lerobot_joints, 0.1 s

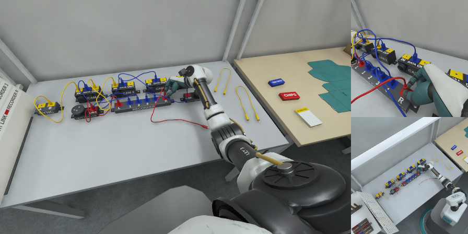R joints 35 24 72 58 -69 4, 617 -293 828, 1 61 -79, 100 -1 0, 0, tips 17 38 124, 16 58 125, 6 45 62, -10 43 56, -22 42 51. Torso joints 311. Base. Head -29 50. Camera 88 -41 1403, 52 -31 -80, -48 -88 3
{"j1.pos": 35.4, "j2.pos": 24.3, "j3.pos": 71.5, "j4.pos": 57.8, "j5.pos": -68.8, "j6.pos": 3.6, "grip.pos": 0, "thumb_x.pos": 17.3, "thumb_y.pos": 37.9, "thumb_z.pos": 124.3, "index_x.pos": 15.8, "index_y.pos": 58.2, "index_z.pos": 125.3, "middle_x.pos": 6.1, "middle_y.pos": 44.7, "middle_z.pos": 62.4, "ring_x.pos": -10.4, "ring_y.pos": 43.0, "ring_z.pos": 56.0, "little_x.pos": -21.9, "little_y.pos": 42.1, "little_z.pos": 51.0, "t1.pos": 311.1, "forward.pos": 0.0, "left.pos": 0.0, "turn_left.pos": 0.0, "pan.pos": -28.6, "tilt.pos": 49.7}

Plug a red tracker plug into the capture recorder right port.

{"j1.pos": 35.7, "j2.pos": 24.0, "j3.pos": 71.5, "j4.pos": 56.8, "j5.pos": -69.4, "j6.pos": 4.0, "grip.pos": 0, "thumb_x.pos": 17.9, "thumb_y.pos": 35.8, "thumb_z.pos": 124.3, "index_x.pos": 15.8, "index_y.pos": 60.2, "index_z.pos": 125.2, "middle_x.pos": 6.0, "middle_y.pos": 44.7, "middle_z.pos": 62.3, "ring_x.pos": -10.1, "ring_y.pos": 42.7, "ring_z.pos": 56.2, "little_x.pos": -21.4, "little_y.pos": 41.4, "little_z.pos": 51.1, "t1.pos": 310.9, "forward.pos": 0.0, "left.pos": -0.1, "turn_left.pos": 0.0, "pan.pos": -28.6, "tilt.pos": 49.7}
